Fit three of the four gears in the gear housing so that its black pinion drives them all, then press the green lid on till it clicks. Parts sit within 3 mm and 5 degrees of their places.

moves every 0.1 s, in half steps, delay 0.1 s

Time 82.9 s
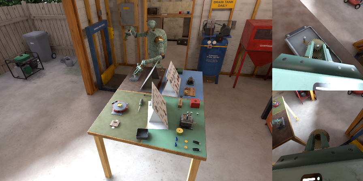C534 R445700956451557434420500560021e489713999 L484770760430564469459499591026e586728812

hold
L500504500
R498500501 L500502500
R493510508500502500500 L500488500
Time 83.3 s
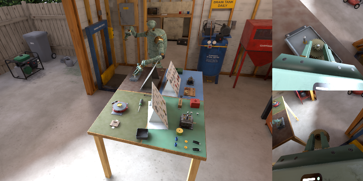C534 R445700956451557434420500560021e489713999 L484770760429564469459499591038e586728812

R486522521500506500500 L502470504
R472540539500512500500 L510444515498502501500
R460556554500516500500 L520432530498504501500
R459556557500516500500 L530442546498506501500
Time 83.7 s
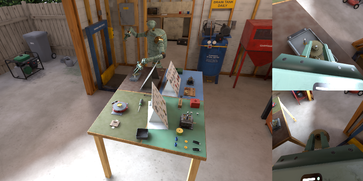C534 R438709964446557438425500566021e495716999 L486760763429564470460499592038e591722809

R464554552501516502500 L536456554501508502500e563442491
R465550547501514502500 L538466557501510502500e558442495
R470544542500512500500 L535476556501512502500e555472506
R472540539500512500500 L535482552501512502500e549514518
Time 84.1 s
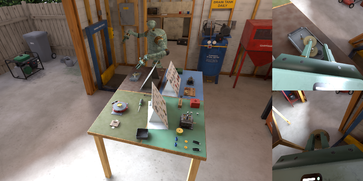C534 R431720974440557444432500573021e503718999 L494752774426563474466499594038e604712809

R472542537500512500500 L540486547499512503500e548534525
R465548547500514500500 L544486547499512503500
R456560558500518500500 L549490549499512503500
R452568565500520500500 L542492539499510503500
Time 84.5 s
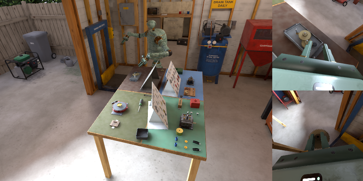C534 R424729983435557449439500579021e507720999 L502750783424561479474499596038e612718813

R453570566500520500500 L531496525500508500500
R452568565503520501500 L534500528500510500500
R455566561503520501500 L550500542501514502500
R466552548500516500500 L570502554500518504500
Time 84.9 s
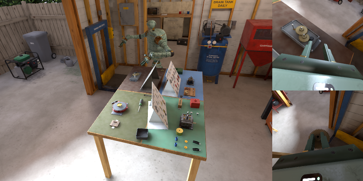C534 R412746998428558461452500588021e511725999 L512749792421560486482500598038e624724822

R478532531500510500500 L583504563500522504500
R489514514 L585506562499524503500
R496504504500502500500 L582508560501524502500
L564506546502518504500
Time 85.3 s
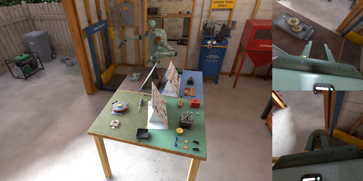C534 R409751999426557464456500590021e511728999 L530751805419558499499500600038e639728838

L542504530501512502500
L523504515500508500500
hold
hold
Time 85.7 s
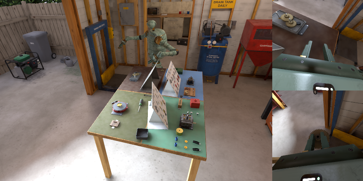C534 R409751999426558464456500590021e511728999 L536752810418558504505500600038e643728844

hold
B500501501
B500504507
B501510516
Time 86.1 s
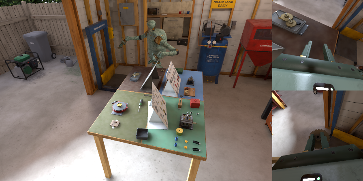C534 R409751999427557464456500590021e511728999 L536751809418558504504500600038e643728844

B501517525
B501523534
B501529543
B500534551
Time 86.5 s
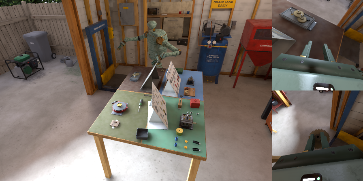C534 R406751974431558456447500585021e502728999 L554751796418558495494500600038e657728841

B500539558
B500543565
B500546571
B500549575
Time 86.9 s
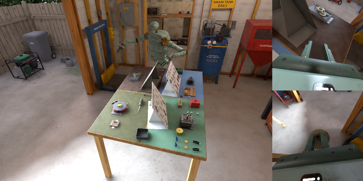C534 R409751930439558446434500575021e494728999 L584752778420558482477500597038e674728840

R502498502 B500552578
B500553579
B500554581
B499553580
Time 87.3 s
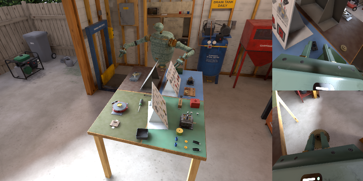C534 R429751860456558431416500554021e487728961 L638752761428558461452500588038e712728846

B499552578
B500550576
L500498502 B500548573
B500545567
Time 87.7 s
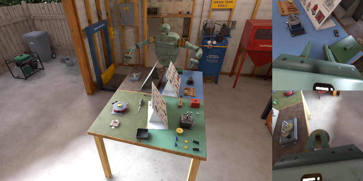C534 R460751806473558423406500533021e494728919 L686752758439558445433500574038e739728858

B500542562
B501536555
B501532548
B501527540
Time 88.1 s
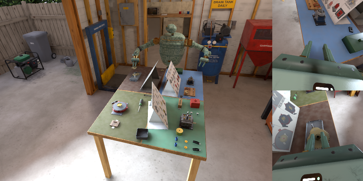C534 R488751775485558420402500518021e502728894 L719752763448558437422500563038e753728868

B501521531
B500514521
B500508512
hold
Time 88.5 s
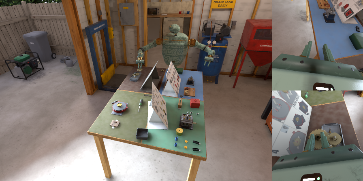C534 R505751760492558419400500510021e511728877 L736752768454558432417500556038e763728877

hold
hold
hold
hold
hold
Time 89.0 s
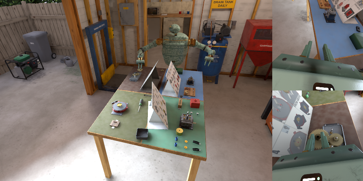C534 R505751760492558419400500510021e511728877 L736752768454558432417500556038e763728877

R488502493
R473504483
R455508467
R438512457
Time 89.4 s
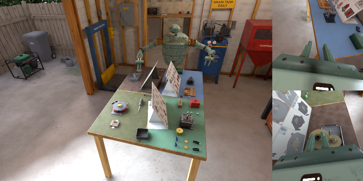C534 R501752757492558419400500509021e511728875 L736752768454558432417500556038e763728877

R434512454
R442512461
R463514477
R485518491500500500500
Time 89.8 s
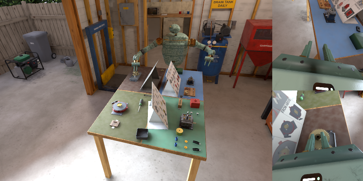C534 R488756748493558419400500509021e513730862 L736752768454558432417500556038e763728877

R494518499
R497516501
R499512502
R502512501
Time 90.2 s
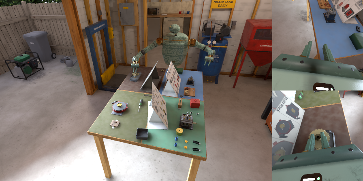C534 R487759748493558419400500509021e514731861 L736752768454558432417500556038e763728877

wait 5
R502498501
hold
hold
R502510501
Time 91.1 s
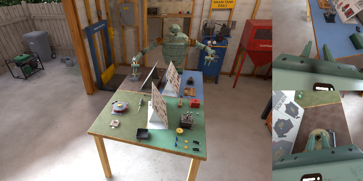C534 R487760748493558419400500509021e515732861 L736752768454558432417500556038e763728877

R502522501
R502528501
R502528501
R501526503
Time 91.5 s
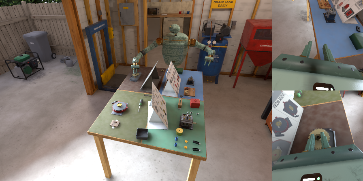C534 R487765747492557418400500509021e516734860 L736752768454558432417500556038e763728877

R501520503
R501510503
hold
hold
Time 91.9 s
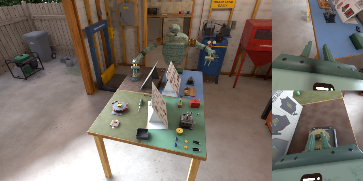C534 R487768747493557418400500509021e517735860 L736752768454558432417500556038e763728877

R501506503503500499517
hold
R500500500500500500500
hold
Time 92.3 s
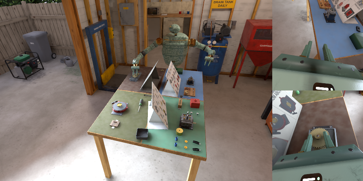C534 R487769748493558419400500509038e517735860 L736752768454558432417500556038e763728877

R502496501
R501482503
R504464505500498500522
R527452524500492500500
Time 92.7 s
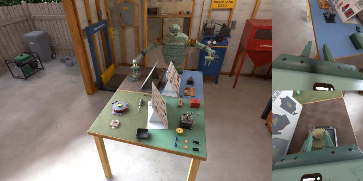C534 R487767748493558419400500509038e516734861 L736752768454558432417500556038e763728877

R550450548500484500500
R568456565500478500500
R577464569500476500500e480464582
R584472569503474499500e484460575
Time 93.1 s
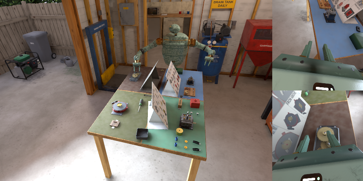C534 R499756759502557418400500497060e510726877 L736751768454558432417500556038e763728877

R590476567503474499500
R594480561500474500500
R598482558501472498500
R601488553501470498500
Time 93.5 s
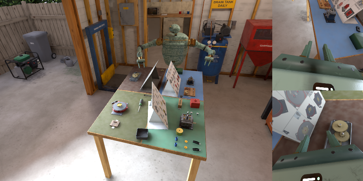C534 R515752771515558420402499482060e508718887 L736752768454558432417500556038e763728877

R604492548501470498500
R608496541501470498500
R610498535502468501500
R610500528502468501500
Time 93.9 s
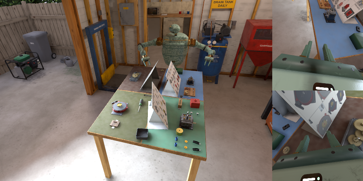C534 R541750782534559426409500458060e508714894 L736752768454558432417500556038e763728877

R613504523500468500500e496504476
R612506517500468500500e501532468
R614506514501468498500e510558457
R613506507501468498500
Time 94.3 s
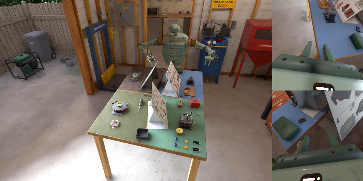C534 R562750787547559435419499441060e508716889 L736752768454558432417500556038e763728877

R616506503500466500500
R615506501500466500500
R613506500500468500500
R612506499500468500500
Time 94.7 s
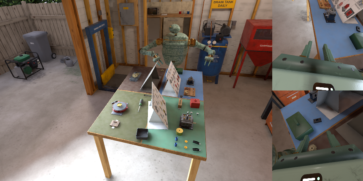C534 R586752788562560449436500423060e513732875 L736752768454558432417500556038e763728877

R612506499500468500500
R608506496502468501500
R608504496502468501500
R608504496500470500500
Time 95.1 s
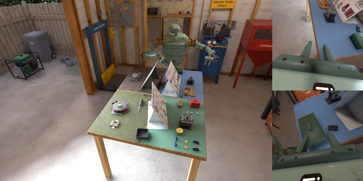C534 R611754787572560465456500410060e523742856 L736752768454558432417500556038e763728877

R603504498500472500500
R569502498500480500500
R533500499500490500500
R509500501
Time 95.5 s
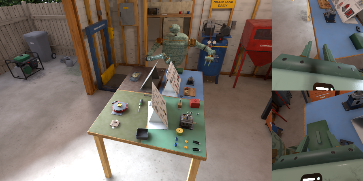C534 R631755787577561480475500403060e535746839 L736752768454558432417500556038e763728877

hold
R500500500
hold
hold
hold
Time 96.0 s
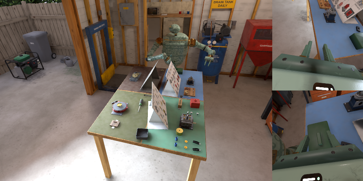C534 R632755787577561481476500403060e536746838 L736752768454558432417500556038e763728877

hold
hold
R498500499
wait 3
R507510500500500500483
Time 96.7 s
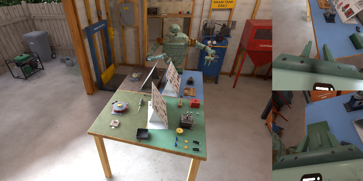C534 R632755786577560481476500403060e536746838 L736752768454558432417500556038e763728877

R513522498
R514534500
R514542500
R510546499
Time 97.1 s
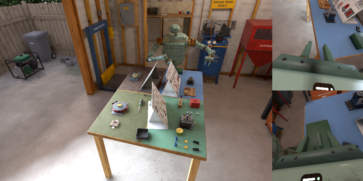C534 R635762786577560481477500403060e539749840 L736752768454558432417500556038e763728877

R503542499
R500528500
R499516502
Re505508508
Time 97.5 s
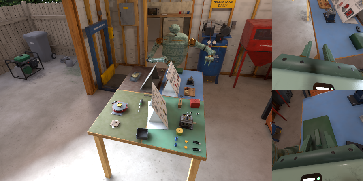C534 R636768786577560481477500403043e539751842 L736752768454558432417500556038e763728877

hold
hold
R500498500500500500464
hold
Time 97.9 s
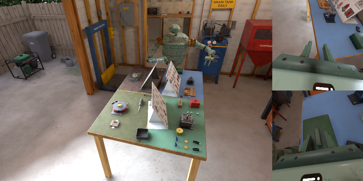C534 R636769786577560481477500403025e540752843 L736752768454558432417500556038e763728877

hold
hold
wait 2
R500470500
R494442499
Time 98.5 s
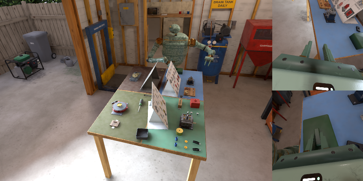C534 R636766786577560481476500403017e540751842 L736752768454558432417500556038e763728877

R459440494500506500500
R424452490498512499500
R405462498499510497500
R402472510
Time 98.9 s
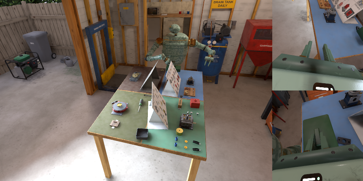C534 R622756785576560476470500405017e530745845 L736752768454558432417500556038e763728877

R400480518
R397484521
R397488526
R399490527500498500500
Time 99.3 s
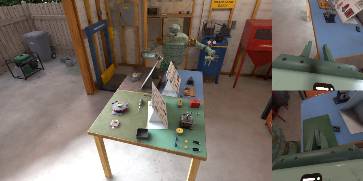C534 R599752789576560476470500405017e517735860 L736752768454558432417500556038e763728877

R400492525
R398492524499498502500e468450567
R398492524
R398494524
